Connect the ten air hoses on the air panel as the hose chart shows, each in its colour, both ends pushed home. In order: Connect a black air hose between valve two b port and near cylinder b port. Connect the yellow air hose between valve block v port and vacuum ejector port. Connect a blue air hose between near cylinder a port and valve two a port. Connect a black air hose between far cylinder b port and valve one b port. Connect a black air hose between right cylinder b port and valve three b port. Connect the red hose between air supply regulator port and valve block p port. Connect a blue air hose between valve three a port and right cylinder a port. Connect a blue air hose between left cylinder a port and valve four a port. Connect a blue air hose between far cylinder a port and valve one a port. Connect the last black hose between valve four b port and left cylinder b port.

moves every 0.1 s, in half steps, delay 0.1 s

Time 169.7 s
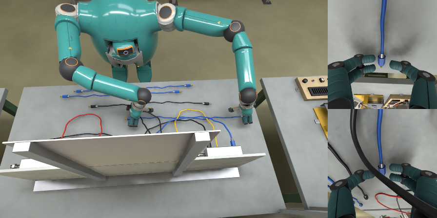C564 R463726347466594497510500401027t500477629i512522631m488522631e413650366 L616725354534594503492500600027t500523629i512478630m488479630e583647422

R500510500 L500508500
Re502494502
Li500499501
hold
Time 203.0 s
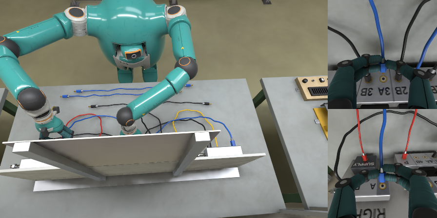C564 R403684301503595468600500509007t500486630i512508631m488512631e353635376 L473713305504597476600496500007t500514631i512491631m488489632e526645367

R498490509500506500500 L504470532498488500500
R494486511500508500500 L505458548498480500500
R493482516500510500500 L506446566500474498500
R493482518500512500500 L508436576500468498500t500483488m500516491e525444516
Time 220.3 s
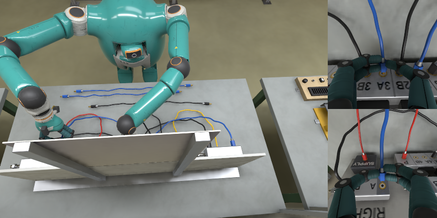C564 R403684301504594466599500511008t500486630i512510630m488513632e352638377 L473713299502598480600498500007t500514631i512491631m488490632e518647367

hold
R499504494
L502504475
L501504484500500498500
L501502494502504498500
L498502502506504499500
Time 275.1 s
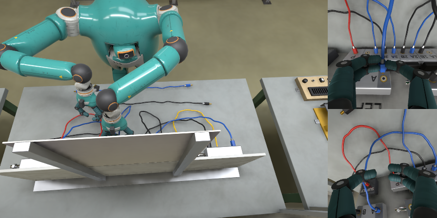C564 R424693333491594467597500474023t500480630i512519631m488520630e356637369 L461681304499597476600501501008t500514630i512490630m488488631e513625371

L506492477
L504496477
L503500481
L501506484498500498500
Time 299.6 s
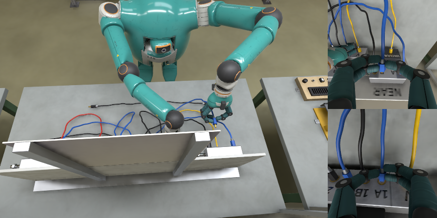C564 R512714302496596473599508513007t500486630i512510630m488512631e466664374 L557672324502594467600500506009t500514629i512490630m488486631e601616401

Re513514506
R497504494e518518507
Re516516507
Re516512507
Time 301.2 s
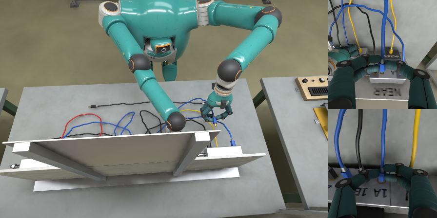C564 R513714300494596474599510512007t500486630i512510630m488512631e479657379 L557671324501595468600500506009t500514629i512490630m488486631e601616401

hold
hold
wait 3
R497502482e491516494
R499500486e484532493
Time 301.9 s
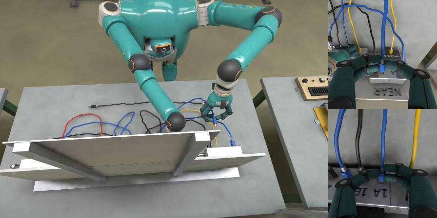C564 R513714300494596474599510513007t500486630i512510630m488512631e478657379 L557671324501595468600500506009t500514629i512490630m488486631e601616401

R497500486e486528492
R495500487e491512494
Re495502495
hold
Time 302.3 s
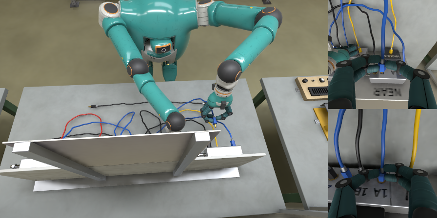C564 R513714300494596474599509513007t500486630i512510630m488512631e476663378 L557671324501595468600500506009t500514629i512490630m488486631e601616401

R499500486
R502500487
R504502487498498498500
hold
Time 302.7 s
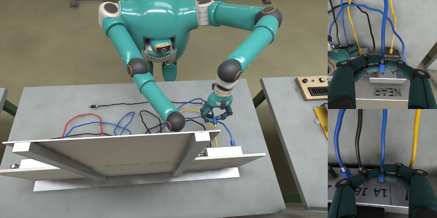C564 R513714300494596474599509513007t500486630i512510630m488512631e476663378 L557671324501595468600500506009t500514629i512490630m488486631e601616401

R499504486
hold
hold
R499502486
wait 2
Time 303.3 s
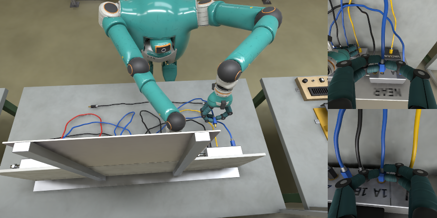C564 R513714300494596474599510513007t500486630i512510630m488511631e477661378 L557671324501595468600500506009t500514629i512490630m488486631e601616401

R498502498
R498502509
R498502511
R498502509
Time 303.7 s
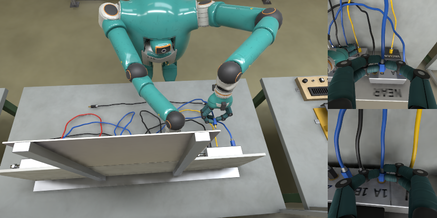C564 R513714301495596472599509514007t500486630i512510630m488512631e474669378 L557672323501595468600500506009t500514629i512490630m488486631e601616401

R499502506
hold
hold
hold
hold
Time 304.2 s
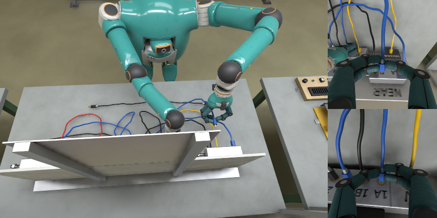C564 R513714302495596473599509514007t500486630i512510630m488512631e473671378 L557672323501595468600500506009t500514629i512490630m488486631e601616401

R499502506
R498500513
R498500521
R495500529t500518488i500487493m500484492
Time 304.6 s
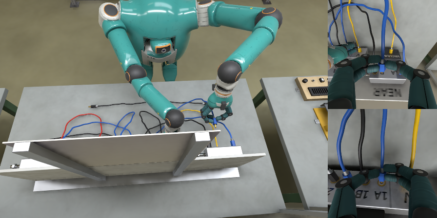C564 R512714303495596473599509514007t500486630i512510630m488512631e473674378 L557672323501595468600501506009t500514629i512490630m488486631e601616401

R497500527t500516490i500489494m500486493
R497500517t500516489m500485492
R499500508
Rt500516489m500486492
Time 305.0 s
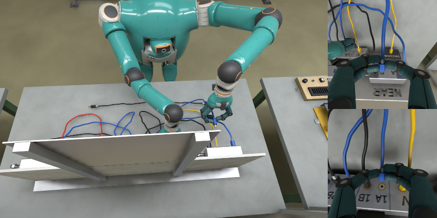C564 R512714308496596473599508514007t500486631i512510630m488512632e470682380 L557672323501595468600501506009t500514629i512490630m488486631e601616401

hold
hold
hold
R498500502 L496500503 B501500500
R496500509 L494500509 B504502500
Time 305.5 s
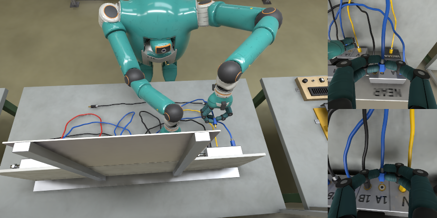C564 R512714309495596473599509514007t500487630i512510630m488512632e470682380 L557672323501595468600501506009t500514629i512490630m488486631e601616401

R490502514 L492500514 B507503500
R489502516 L493502516 B510505500
R487502519 L490502520 B511506500
R488500521 L488500523 B512506500
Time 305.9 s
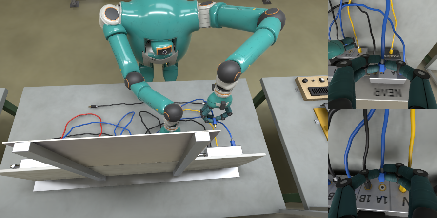C564 R512714309496596473599508514007t500487630i512510631m488512632e470686378 L557672323501595468600500506009t500514629i512490630m488486631e603616400

R488500525 L488500523 B512505500
R488500523 L486500521 B512505500
R487502519 L487500519e499490506 B510505500
R490500514 L492498514 B508504500
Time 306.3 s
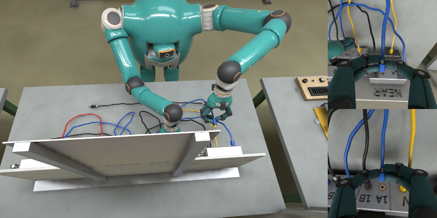C564 R512714309496596473599508514007t500487630i512510631m488512632e470692375 L557672323501595468600500506009t500514629i512490630m488486631e607615396

R496500511 L496500513 B505503500
R497500507 L495498507
hold
hold
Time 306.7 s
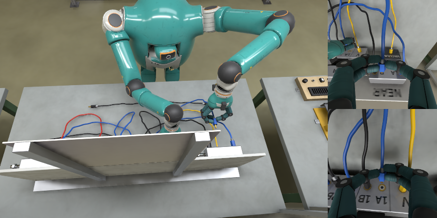C564 R512714309496596473599508514007t500486630i512510630m488512632e471694373 L557672323501595468600501506009t500514629i512490630m488486631e609613395

L500500500
hold
hold
hold
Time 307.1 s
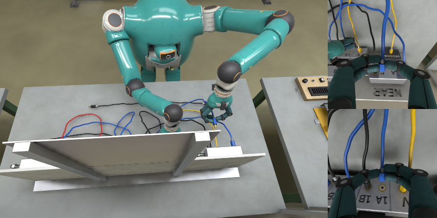C564 R512714309496596473599508514007t500486630i512510631m488512632e470694373 L557672323501595468600500506009t500514629i512490630m488486631e608613395

R502492491504498501500
R505486483508498501500
R505490481
R501500484
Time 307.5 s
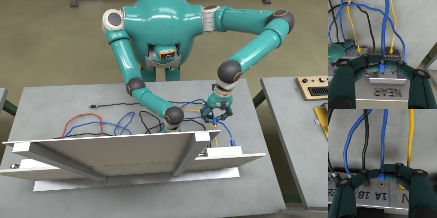C564 R512713306495597476599508515007t500486631i512510631m488512632e472690372 L557672323501595468600500506009t500514629i512490630m488486631e608613395

R499506482
R501508482
R501506486
R502500487
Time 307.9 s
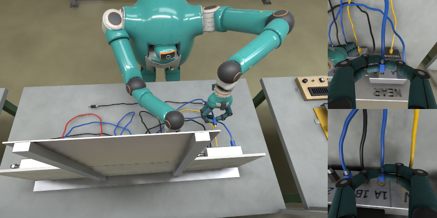C564 R513714303495597477599508515007t500486631i512510631m488512632e472687370 L557672323501595468600500506009t500514629i512490630m488486631e608613395

R500498490i500488493m500485492
R501498492t500518487i500486492m500484491
Rt500520486i500485491m500482490
R501500492t500521485m500481489
hold
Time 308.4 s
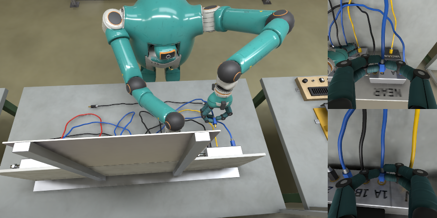C564 R513714302495597477599508515007t500486631i512510631m488512632e473685370 L557672324501595468600500506009t500514629i512490630m488486631e608613395

Ri500485490
R501500492
R502500487
R501498484
R501500482
R501500482
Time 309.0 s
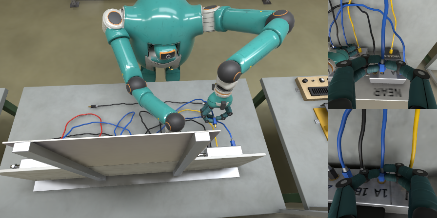C564 R513714301495597477599509514007t500486631i512510630m488512632e473684369 L557672324501595468600500506009t500514629i512490630m488486631e608613395

R500500478
R502500475
R500500476
hold
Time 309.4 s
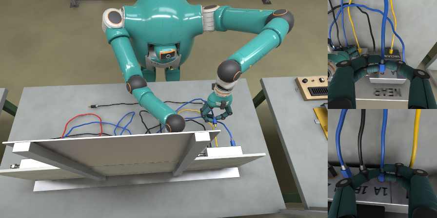C564 R513714299495597477599509515007t500486631i512510630m488511632e474681369 L557671324501595468600500506009t500514629i512490630m488486631e608613395

hold
R499500494
R499500504
hold
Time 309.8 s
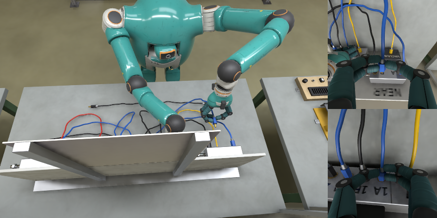C564 R513714299495597477599509515007t500486631i512510630m488511632e473682369 L557672324501595468600500506009t500514629i512490630m488486631e608613395

R499500504t500520485i500485492m500482489
Ri500485491
Rt500521484i500484491m500481488
hold
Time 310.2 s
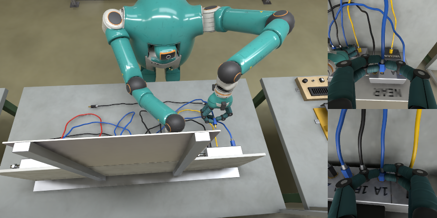C564 R513713299495597476599509515007t500486631i512509631m488512632e473683369 L557672323501595468600501506009t500514629i512490630m488486631e608613394

hold
Rt500519485i500487491m500483489
Rt500510493i500496496m500493494
Rt500497498i500506499m500504497
Rt500493500i500510500m500508498
Rt500492500i500509500m500508499
Rt500493500
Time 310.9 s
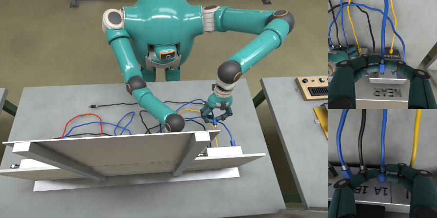C564 R513713300495597477599508515017t500483630i512516630m488516630e473683369 L557672323501595468600501506009t500514629i512490630m488486631e608613395

R500502500t500495499i500502500m500502500
hold
Rm500500501
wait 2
R500492502t500499501
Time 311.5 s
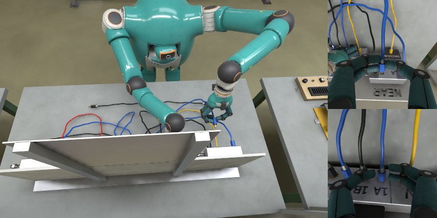C564 R513713300495597476599508515025t500478628i512520630m488519631e473683369 L557672323501595468600501506009t500514629i512490630m488486631e608613395

R499480504
R502458510t500501501
R503442514t500502501
R499446516500502500500t500502500
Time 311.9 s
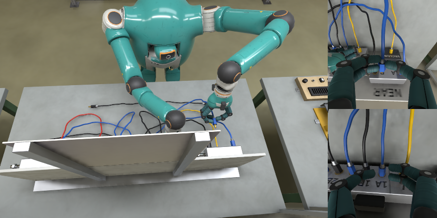C564 R513707302496597476599508515025t500477629i512520630m488520631e473682369 L557672323501595468600500506009t500514629i512490630m488486631e608614395

R498454513498504498500e477478484
R496462513498504498500e446464469
R493466516500506498500e446462471
R493468516502506498500e459466479
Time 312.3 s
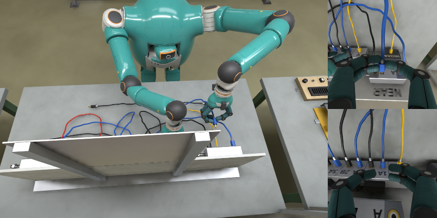C564 R512697305495597475599508512024t500479629i512520630m488520631e468677365 L557672323501595468600501506009t500514629i512490630m488486631e608613395

R492452522500506498500e455450478 L496500501
R486426533497512496500e436422475 L489498498
R474410546495518495500e427406477 L475492495
R461412554495520495500e422406486 L458484494502500500500
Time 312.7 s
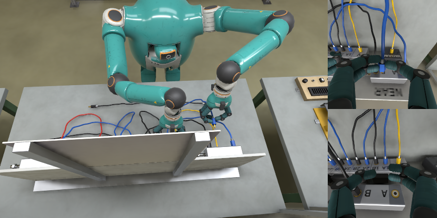C564 R510684311495596473600507504024t500479629i512520630m488520631e457665360 L555671323501595468600501506009t500514629i512490630m488486631e608613394

R448434558497522496500e418426495 L439478489
R430470560497522494500e405458503 L420480484502500500500
R418508560495522495500e392482510 L405496483504500499500
R415530556495520497500e388480521 L399502480
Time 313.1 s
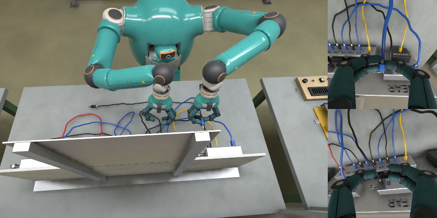C564 R497674323493595469599503488024t500479629i512520630m488520631e438650358 L541668320501595470600500506009t500514629i512490630m488486631e597611388

R424540551497518496500e399476527 L407524483502500500500
R437534546497514496500e414472530 L422544484502500502500
R454528539500510498500e440476525 L443562480
R474514523500508498500e464480517 L466552468
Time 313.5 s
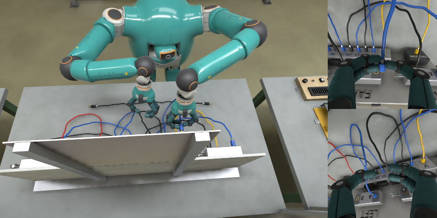C564 R481682334491594467597501476024t500479629i512520630m488520631e416645364 L522674316502596472600500506009t500514629i512490630m488486631e580613380

R488508512e481484510 L485536464500500500500
R495504507e491486506 L497520472
R496500503e495488505 L499506484
L501502492
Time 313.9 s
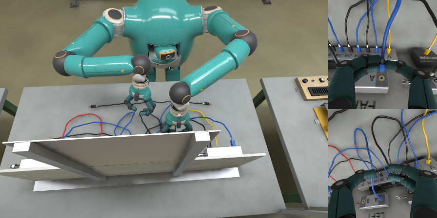C564 R478683337491594467596500473024t500479629i512520630m488520631e411642367 L519681310502596472600500506009t500514629i512490630m488486631e573619375

hold
L500502498
hold
hold
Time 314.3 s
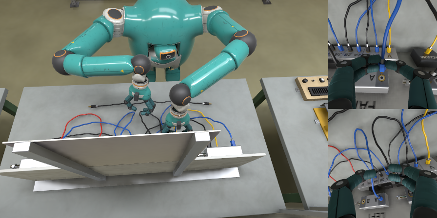C564 R478683337491594467596500473024t500479629i512520630m488520631e410641367 L519682309502596472600500506009t500514629i512490630m488486631e573619375

hold
hold
L502496487
L502492477502500500500
L502494475
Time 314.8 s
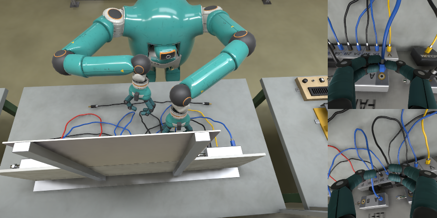C564 R478683337491594467596500473024t500479629i512520630m488520631e410641367 L519681307502596472600500506009t500514629i512490630m488486631e572620375

L500500480
L501506484
L503510483
L503506483
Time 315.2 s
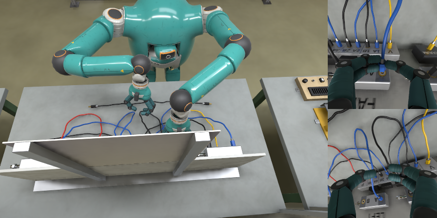C564 R478683337491594467596500473024t500479629i512520630m488520631e410641367 L519681303502596473600500506009t500514629i512490630m488486631e569622373

L500500488
L501498492
L501498492t500484489i500511493m500516491
L501498492t500482488i500513492m500517490
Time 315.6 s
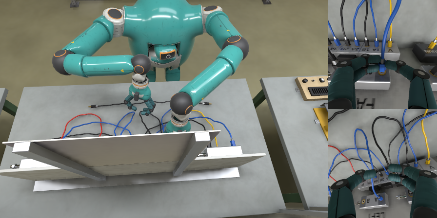C564 R478683337491594467596500473024t500479629i512520630m488520631e410641367 L519681301502596473600500506008t500514629i512490630m488486631e568623372

Lt500481486i500514491m500519489
hold
hold
L502500487
L501498484
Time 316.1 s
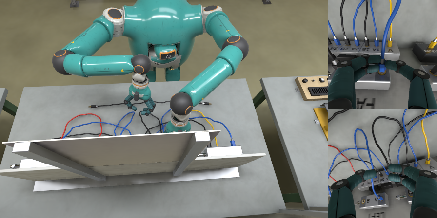C564 R478683337491594467596500473024t500479629i512520630m488520631e410641367 L519681301502596473600500506008t500514629i512490630m488486632e567624372

L501500484
L503500481
L502498477
L503498475
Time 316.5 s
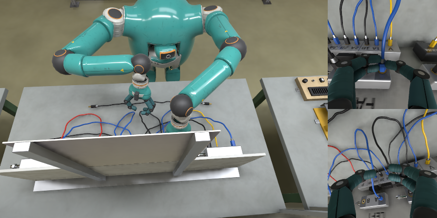C564 R478683337491594467596500473024t500479629i512520630m488520631e410641367 L519681300502596473600500505008t500514629i512490630m488487632e566625372

hold
hold
L501498484
hold
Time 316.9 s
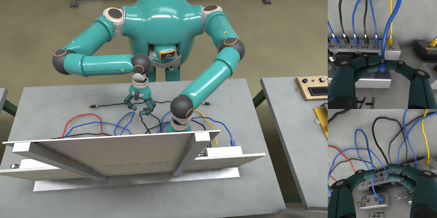C564 R478683337491594467596500473024t500479629i512520630m488520631e410641367 L519681298502596473600499505008t500514630i512490630m488487632e565626371

hold
L501498492
L500498502
L499498506
Lt500481487i500513492
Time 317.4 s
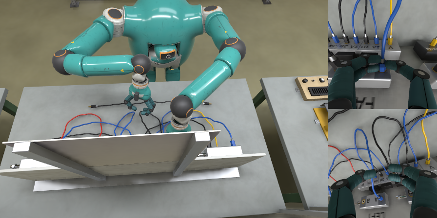C564 R478683337491594467596500473024t500479629i512520630m488520631e410641367 L519681298502596472600500506008t500514630i512490630m488486632e566625372

Lt500484490i500511494m500516491
L499498504t500483488i500512493m500517490
Lt500481487i500514492m500519489
Lt500480486i500515491m500519488
hold
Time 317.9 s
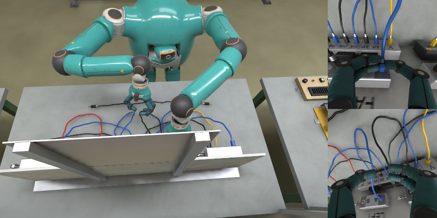C564 R478683336491594467596500473024t500479629i512520630m488520631e410641367 L520681299502596472600500506008t500513630i512490630m488486632e566625372

Lt500485489i500511493m500515490
Lt500495496i500501498m500505495
Lt500505499i500492500m500496498
Lt500507499i500491500m500494498
Lt500508501i500491501m500494499
Lt500505500i500496500
Lt500501500i500499500m500499500
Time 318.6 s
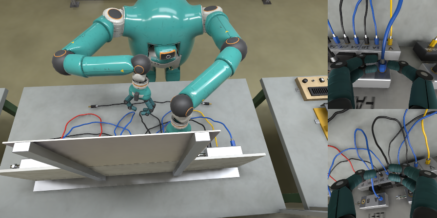C564 R478683337491594467596500473024t500479629i512520630m488520631e410641367 L519681299502596472600500506021t500519629i512482630m488481630e566625372

hold
hold
R494502503500504500500t500498500i500502500m500502499 L501492504t500502500i500498500m500498500
R489506504500508500500e491484508 L499480506
R479510508500514500500t500499500m500502500e486480511 L500462510
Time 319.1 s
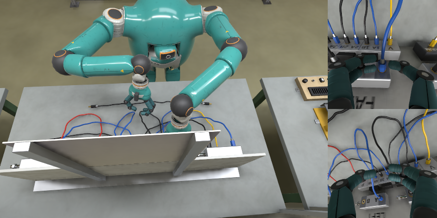C564 R478683337491594467596500472024t500479629i512520630m488520631e410641367 L519681299502596472600500506024t500521629i512480630m488480630e567624372

R468512512500522500500e478488514 L504450520500498500500e508466513
R454518517502528500500 L515452538500486500500e524456522
R446520518500534500500 L526456554498474500500e540450527
R441526521500536500500e482502513 L538480562500468498500e548460528
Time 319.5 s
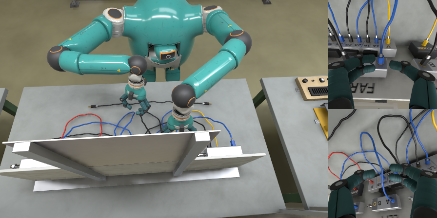C564 R471686339486594469591500458027t500477629i512522630m488522631e405638370 L521671304503596472600500510027t500523629i512479630m488478630e569617375

R441522521500538500500e461508521 L542492561500466498500e546466528
R437522522502538500500e460512526 L543512559500464498500e546478526
R439512520500538500500 L542508553498464498500e540474527
R437526524502538500500 L548532552502464498500
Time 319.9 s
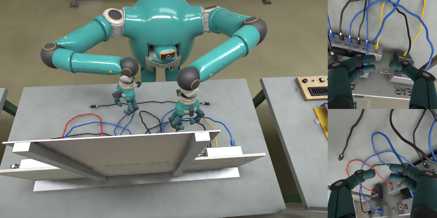C564 R457691344478594474575499434027t500477629i512522630m488522631e397639375 L529668318511595472594500535027t500523629i512479630m488478630e580609382

R437522522500536500500 L548534548502464500500
R439520520500536500500 L547536546500464500500
R441524521502538500500 L550542548500464498500
R443528521502538500500 L551542545500464498500
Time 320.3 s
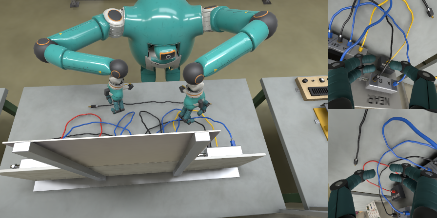C564 R443696349471594481554500416027t500477629i512522630m488522631e388641382 L540676329518595476581499559027t500523629i512479630m488478630e588608386

R442530519500538500500 L551542543500464498500e527498515
R444532518500536500500 L549544544500464498500
R448532518500534500500 L549542546500464498500
R458532514500530500500 L551544545500464500500
